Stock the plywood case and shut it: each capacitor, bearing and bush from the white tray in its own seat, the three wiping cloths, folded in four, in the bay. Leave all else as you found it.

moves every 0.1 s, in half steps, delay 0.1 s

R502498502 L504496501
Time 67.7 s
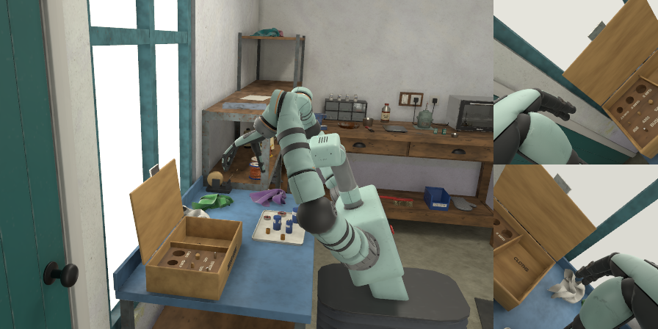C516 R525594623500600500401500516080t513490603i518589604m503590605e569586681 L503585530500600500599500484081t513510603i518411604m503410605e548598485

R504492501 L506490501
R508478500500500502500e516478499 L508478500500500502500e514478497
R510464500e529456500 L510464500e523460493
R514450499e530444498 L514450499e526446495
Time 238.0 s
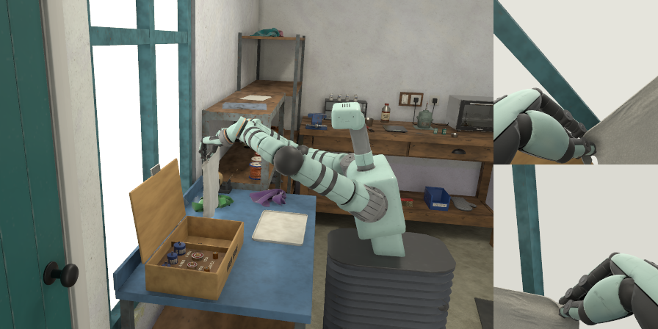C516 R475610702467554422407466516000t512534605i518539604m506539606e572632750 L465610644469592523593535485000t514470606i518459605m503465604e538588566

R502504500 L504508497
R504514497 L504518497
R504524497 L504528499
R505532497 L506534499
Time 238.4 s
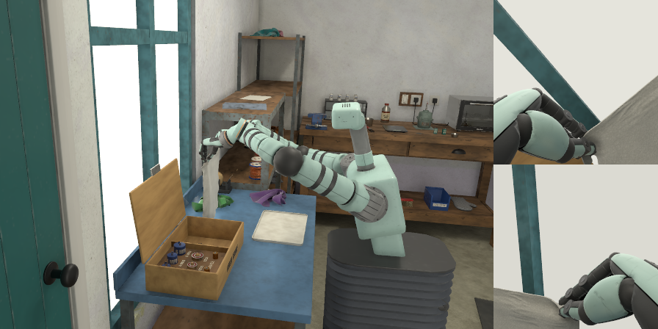C516 R475613702467554422407466516000t512534605i518539604m506539606e573634751 L465613645469592522593535485000t514470606i518459605m503465604e537590566

R507534496 L508536498498500500500
R509534496 L510534498496498499500
R513532495 L516532499496496499500
R520530496 L520532498492496502500
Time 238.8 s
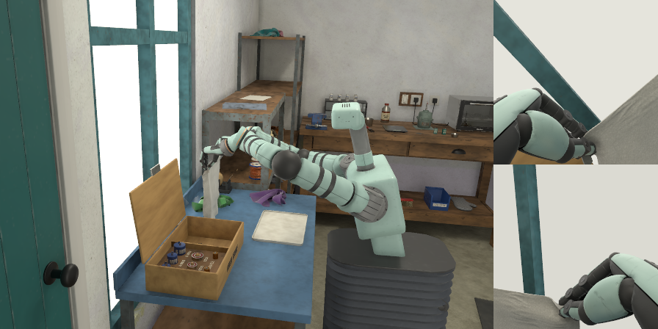C516 R476621701467554423407466516000t512534605i518539604m506539606e576639752 L467621645469593520593534485000t514470606i518459605m503465604e536592565

R524528495 L522532496490496502500e499500506
R524528495500498498500 L524530495490496500500e500498508
R525528493 L526526495490498500500e499500506
R527526493502500498500 L527526495492498500500
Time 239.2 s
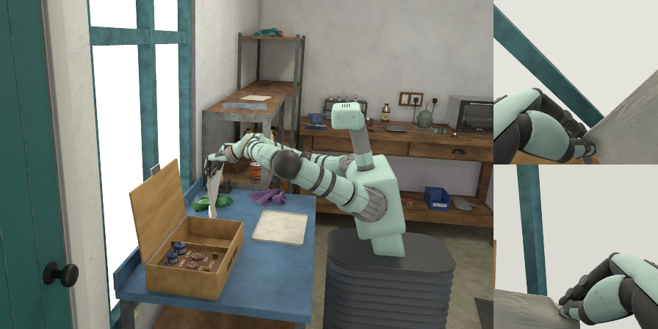C516 R480628701468554422407466515000t512534605i518539604m506539606e581643755 L471628644468594513593534485000t514470606i518459605m503465604e537591566

R527524495501500496500 L527526495493498497500
R529522494 L527524495493498497500
R529524494499500496500 L529524494493498497500
R529524492499500496500 L529524494495498497500
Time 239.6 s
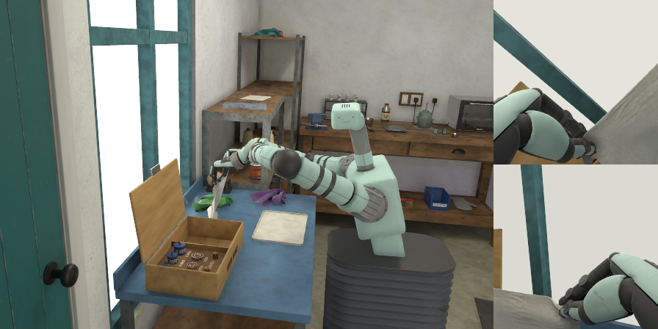C516 R486635700468555422406468516000t512534605i518539604m506539606e586644758 L477635643469595507593532485000t514470606i518459605m503465604e537591566

R529524492499498496500 L529524494495498495500
R529522494499498496500 L529524492493500495500
R529524494501500496500 L529524494493500497500
R529524492501500496500 L529524494495498497500
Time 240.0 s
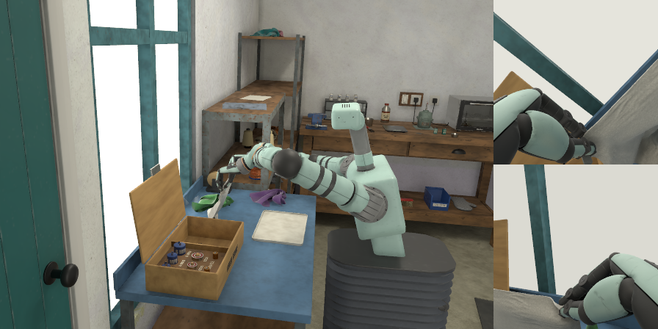C516 R492641699470555422406471516000t512534605i518539604m506539606e592646761 L483641642471596502594529484000t515470606i518459605m503465604e537591566

R531522492499500496500 L529524494495498497500
R531522492499498496500 L531524492495498497500
R531522494499498496500 L531522492493498495500
R531520494499500496500 L531520494493498495500
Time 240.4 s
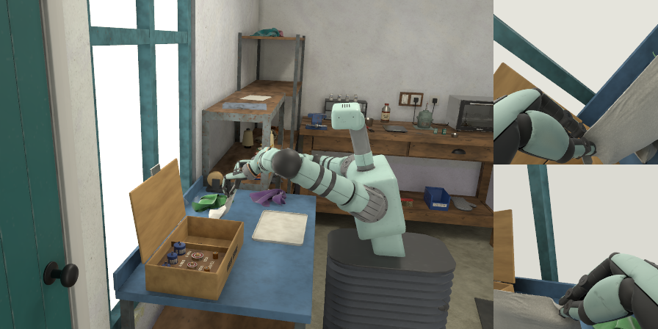C516 R498647698472555422405474516000t512534605i518539604m506539606e597647763 L489647641473596498595526484000t515470606i518460605m503465604e537590567

R533520493499500494500 L533520493493498497500
R533518491 L533520493493498497500
R533518491501500496500 L533518493493500495500
R533520493501500494500 L533518493493500495500
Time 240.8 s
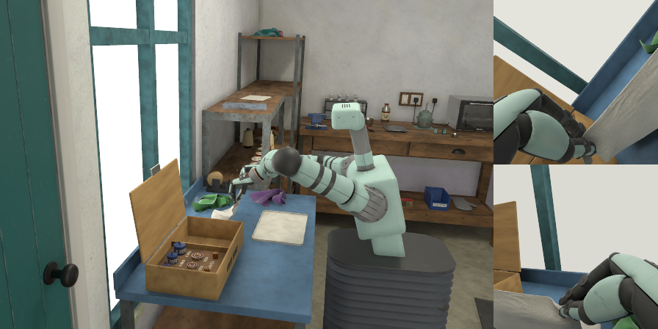C516 R505652697474556421404477516000t512534605i518539604m506539606e603647765 L496652640476597493596523484000t515470606i518460605m503465604e537590569

R535520493 L533520491493498495500
R533518491499498496500 L533520491495498497500
R529516492499498496500 L531516494495498497500e501494516
R527514493499500496500 L526514495495498497500
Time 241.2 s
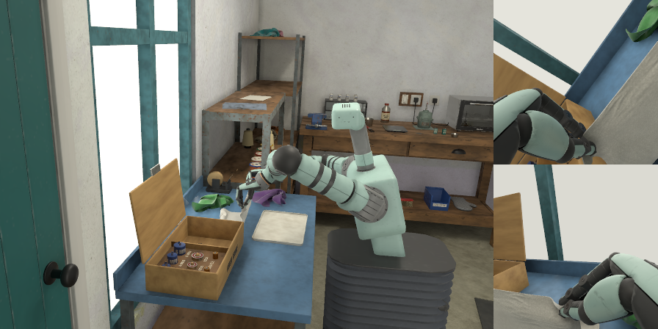C516 R512657695476556421403481516000t512534605i518539604m506539606e608647766 L503657639479597488597519484000t515470606i518460605m503465604e537588572

R522508496 L519510494495500497500
R515506495502500498500 L515508495
hold
hold
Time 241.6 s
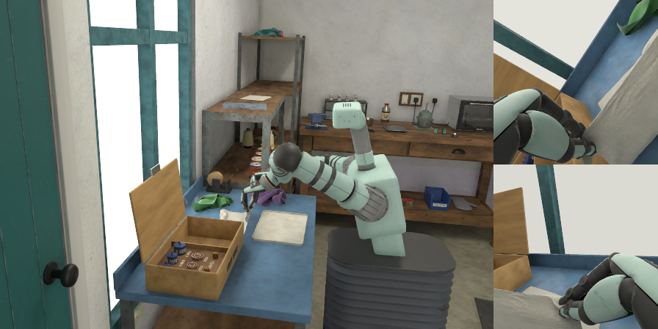C516 R516659695477557421403482516000t512534605i518539604m506539606e610647766 L507659639480597486597517484000t515470606i518460605m503465604e537588573

hold
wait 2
L501496496
R501496496
hold
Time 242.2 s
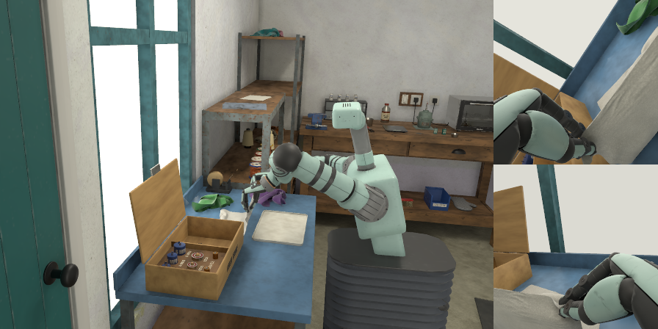C516 R516659695477557421403483516000t512534605i518539604m506539606e610647766 L507659638480597486597517484000t515470606i518460605m503465604e537588573

hold
hold
R496488501 L496488499
R486476503500500502500 L485478499502500502500
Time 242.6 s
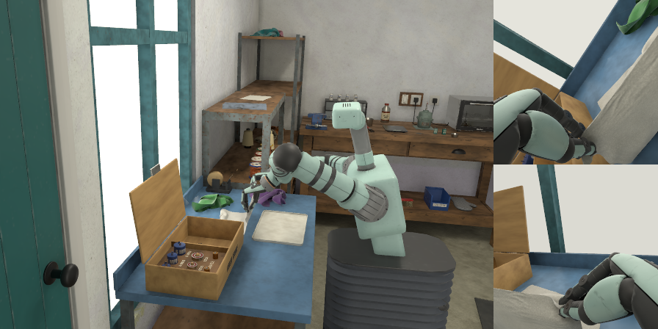C516 R515658695477557421403483516000t512534605i518539604m506539606e609646766 L506659639480597486597517484000t515470606i518460605m503465604e537588573

R478468502501500504500 L476470501505500503500
R472464502501500504500 L470464502505500503500
R468460504501500504500 L470460502505500503500
R471458506499500504500 L470458504505502505500
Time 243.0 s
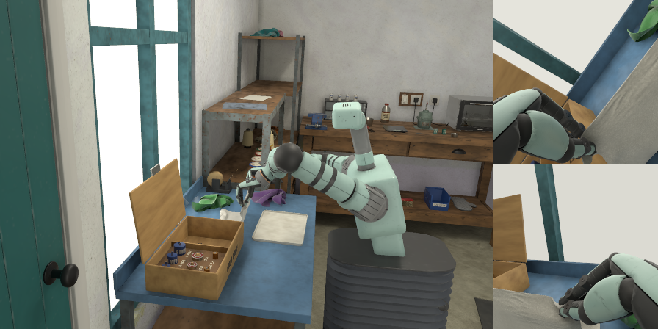C516 R509651696475557421403480516000t512534605i518539604m506539606e604644765 L500652639479597489597520485000t515470606i518460605m503465604e538587570

R471458506499500506500 L470458504505502505500
R470458504501500506500 L470460502505500505500
R470460504501500504500 L468460502505500505500
R470460504501500504500 L468460504505502505500
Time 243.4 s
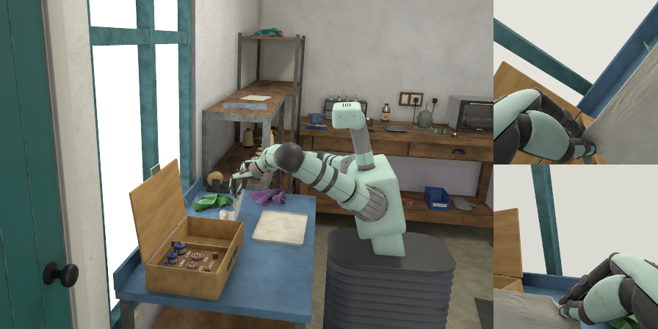C516 R502643697474555421404477516000t512534605i518539604m506539606e598643764 L493643641475597492596523485000t515470606i518460605m503465604e538587568

R469460506501500506500 L470460504505502503500
R468460504501500506500 L468460502503500504500
R466462505501500506500 L466462503503500505500
R466462505501500506500 L466464505503500505500
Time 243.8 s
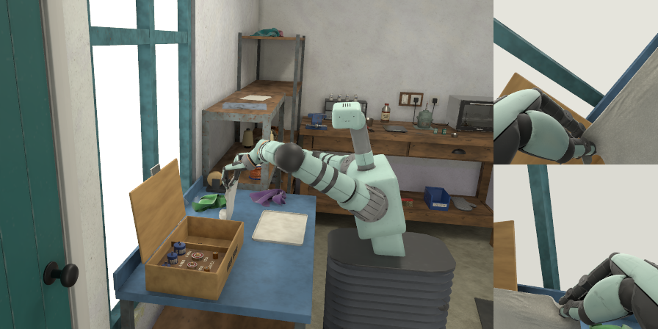C516 R494635698472555421405473515000t512534605i518539604m506539606e591642761 L485635642473596495595526485000t515470606i518460605m503465604e539587569

R466464505 L466464505501500506500
R466464505501502506500 L466464503501500506500
R466462505501502506500 L466464503502500508500
R466462505501500506500 L466464503
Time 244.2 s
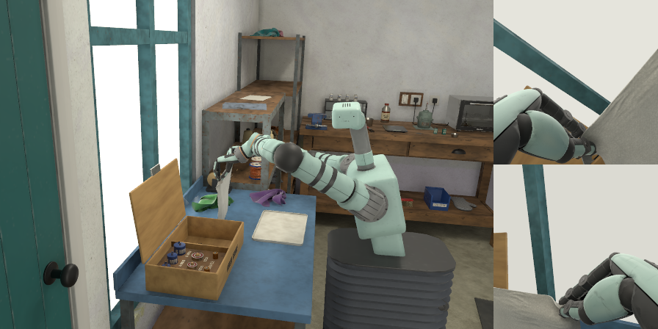C516 R486628700470554422406470515000t512534605i518539604m506539606e584640758 L477628644469595496594530485000t515470606i518459605m503465604e538587571

R464464505501500506500 L466464503501500506500
R464464505501500506500 L464466505501500506500
R464466505 L462468505
R464466505500502502500 L464468503501502504500
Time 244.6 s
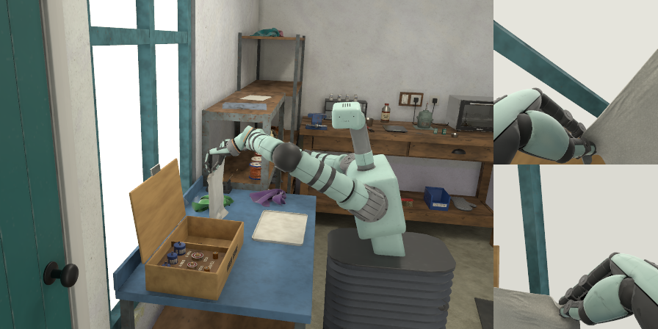C516 R477621701469554422407467514000t512534605i518539604m506539606e576638753 L468621645466594496593533485000t515470606i518459605m503465604e537588575

R466470505500502502500 L466470503
R472474502 L472474502
R478480502 L480480500
R486486501 L486486501
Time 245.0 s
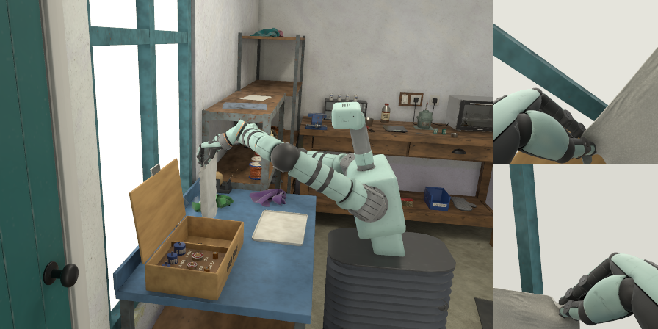C516 R470616702468554422407466515000t512534605i518539604m506539606e570635748 L461616646465594496593534485000t515470606i518459605m503465604e536589579

R496490499 L494492499
hold
hold
hold
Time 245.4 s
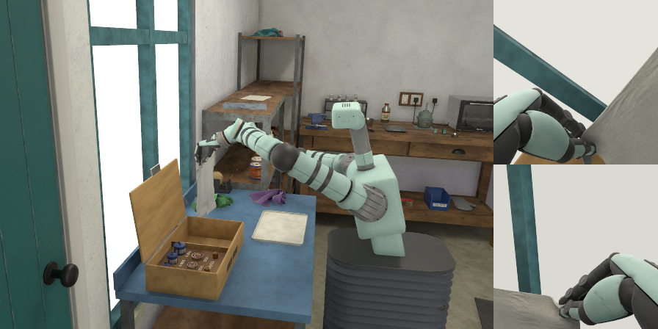C516 R469615702468554422407466515000t512534605i518539604m506539606e569635747 L460615646465594496593534485000t515470606i518459605m503465604e536589580

hold
hold
hold
hold
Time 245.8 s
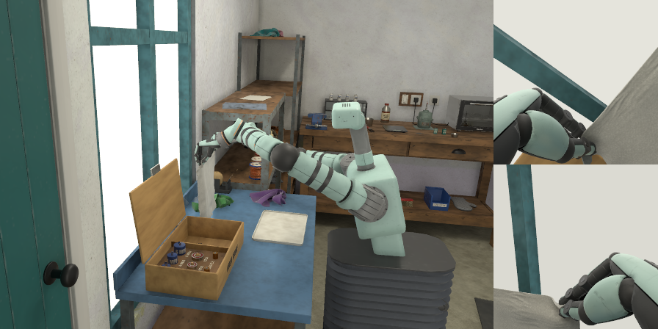C516 R469615702468554422407466515000t512534605i518539604m506539606e569635747 L460615646465594496593534485000t515470606i518459605m503465604e536589580

hold
hold
hold
hold
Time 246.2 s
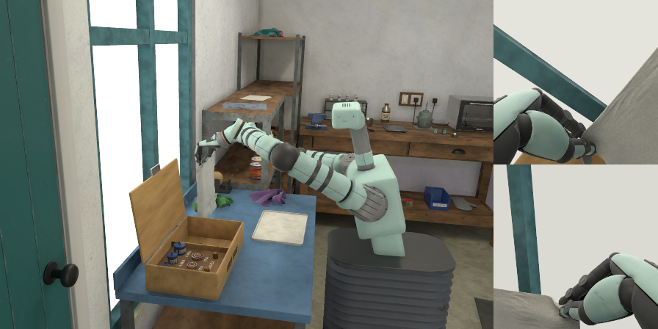C516 R469615702468554422407466515000t512534605i518539604m506539606e569635747 L460615646465594496593534485000t515470606i518459605m503465604e536589580

hold
hold
hold
hold
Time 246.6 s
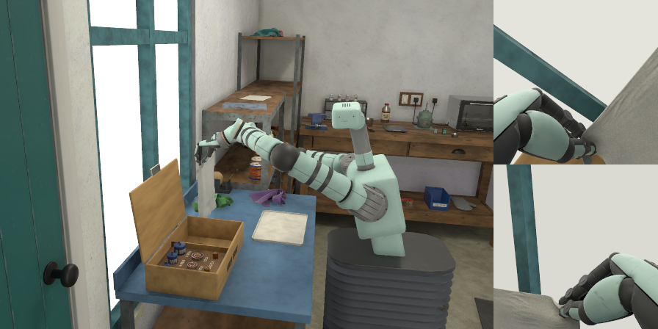C516 R469615703468554422407466515000t512534605i518539604m506539606e569635747 L460615646465594496593534485000t515470606i518459605m503465604e536589580

hold
hold
hold
hold
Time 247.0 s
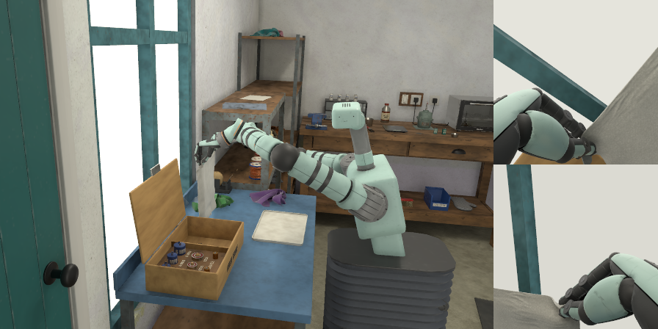C516 R469615702468554422407466515000t512534605i518539604m506539606e569635747 L460615646465594496593534485000t515470606i518459605m503465604e536589580

hold
hold
hold
hold
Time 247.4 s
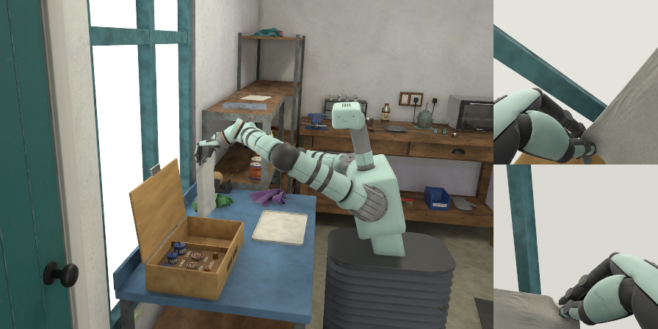C516 R469615702468554422407466515000t512534605i518539604m506539606e569635747 L460615646465594496593534485000t515470606i518459605m503465604e536589580

hold
hold
hold
hold
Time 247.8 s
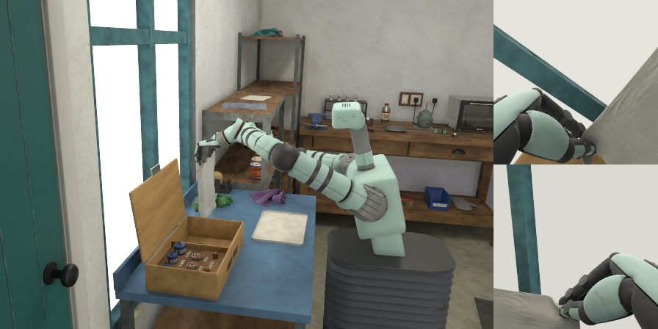C516 R469615702468554422407466515000t512534605i518539604m506539606e569635747 L460615646465594496593534485000t515470606i518459605m503465604e536589580

hold
hold
hold
hold
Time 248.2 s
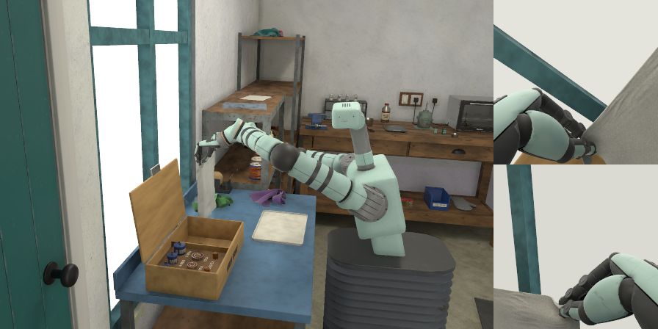C516 R469615702468554422407466515000t512534605i518539604m506539606e569635747 L460615646465594496593534485000t515470606i518459605m503465604e536589580

hold
hold
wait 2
R507506496 L509506496
R515516495 L517516495502500500500e499500494
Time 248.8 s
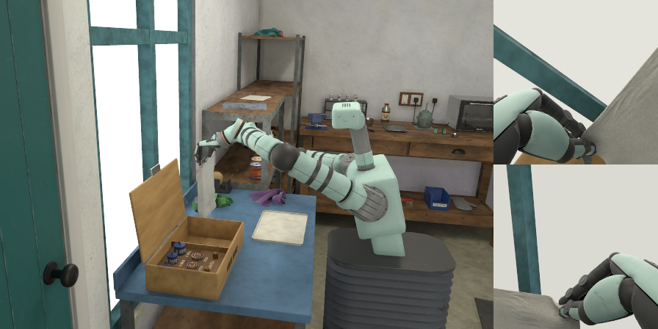C516 R469616702468554422407466515000t512534605i518539604m506539606e570635747 L460616646465594496593534485000t515470606i518459605m503465604e536589579

R527520495 L527520493
R537518493502500502500 L539518490
R543512491 L545512491
R547508491500500500500 L549508490
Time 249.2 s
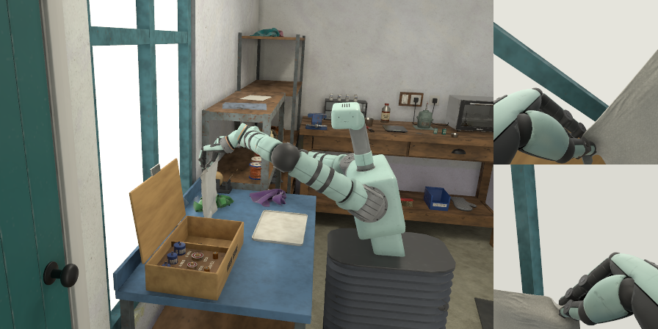C516 R475620701467554423407465515000t512534605i518539604m506539606e576638752 L466620645465594497593534485000t515470606i518459605m503465604e537587574

R549508490 L549508488
R549510488 L547508489
R547514489 L545512489
R545516491500498498500 L545518491499500496500
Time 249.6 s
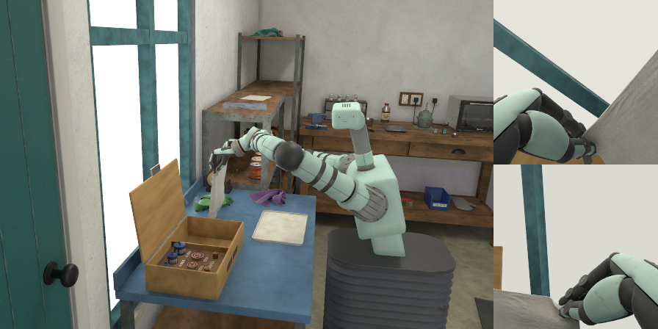C516 R485623700467554423408465516000t512534605i518539604m506539606e584639758 L477623644465593497593535485000t515470606i518459605m503465604e539585569

R545518491499498496500 L543520491
R543522491501500496500 L541522492499500496500
R541524490499500496500 L541524490499498494500e505494495
R539526490499498496500 L539526490499500494500e504496497
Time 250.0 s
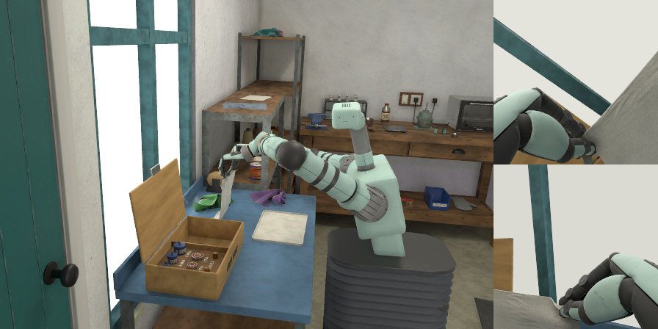C516 R495628698468554422407468516000t512534605i518539604m506539606e592639762 L486628642467594497593532485000t515470606i518459605m503465604e541584567

R535530493499498494500 L535530491499500494500
R531534494501500494500 L531534492499500494500
R529534492501500494500 L529536492499500494500
R529534492499500494500 L529536492499500494500
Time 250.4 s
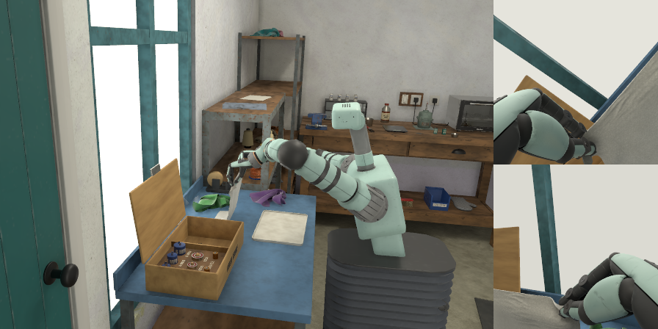C516 R502636697470555422405471516000t512534605i518539604m506539606e599640765 L493636641471596496595528485000t515470606i518460605m503465604e541584566

R531534494499500494500 L529536494499500494500
R531536494499498494500 L529536494499500494500
R529536492499498494500 L527536493499500494500
R527538493501500494500 L527536493499500494500
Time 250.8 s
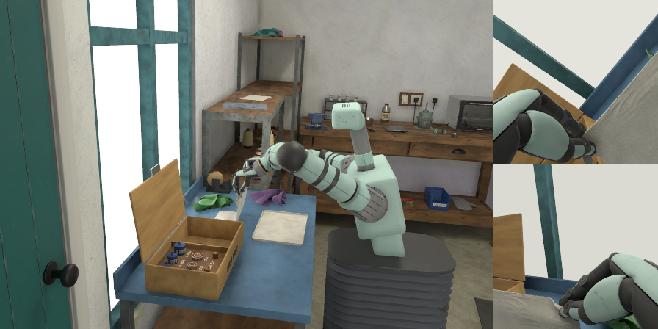C516 R508645696473555421404476516000t512534605i518539604m506539606e604642766 L499644640475597495596524485000t515470606i518460605m503465604e539586566

R525538493501500494500 L527538493499500494500
R525536493499500494500 L525538493501500494500
R524534495 L522534496501500494500
R522528496501498496500 L519528494499500494500
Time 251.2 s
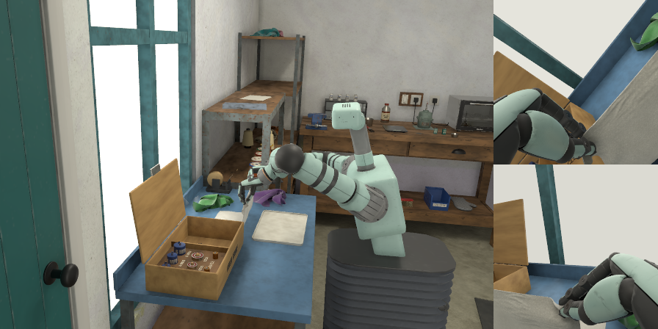C516 R514654695475556421403480517000t512534605i518539604m506539606e609644767 L505653639479598495597520485000t515470606i518460605m503465604e538588567

R515520495501498496500 L515520495
R511514496 L511514496500500498500
R507506496500500498500 L507506496500500498500
hold
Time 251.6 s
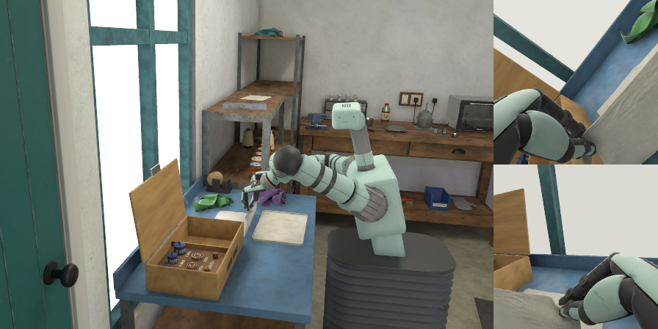C516 R516658695477557421403482516000t512534605i518539604m506539606e610645767 L507658639481598494597518484000t515470606i518460605m503465604e537589568

hold
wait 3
R502496498 L500498498
R494498499500500498500 L494500499500500498500
R484502501499500496500 L484502501497500496500
